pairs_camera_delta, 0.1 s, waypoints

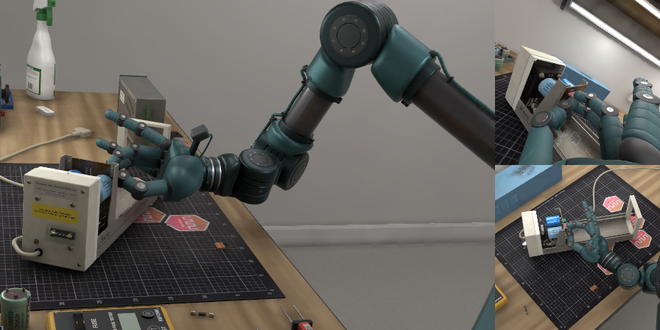R -213 8 1229, -91 -5 -42, -24 -76 61, 0, tips 0 -7 143, 35 89 139, 12 2 144, -12 -1 143, -35 89 139. Camera 521, 11 -95 -30

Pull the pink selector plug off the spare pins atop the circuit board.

position x=+0 y=-3 z=+0 rotation rx=+0.2 ry=-0.2 rz=+0.1 thumb thumb_x=+0 thumb_y=+27 thumb_z=-18 index index_x=+0 index_y=-4 index_z=+3 middle middle_x=+0 middle_y=-19 middle_z=-11 ring ring_x=+0 ring_y=-16 ring_z=-10 little little_x=+0 little_y=-4 little_z=+3
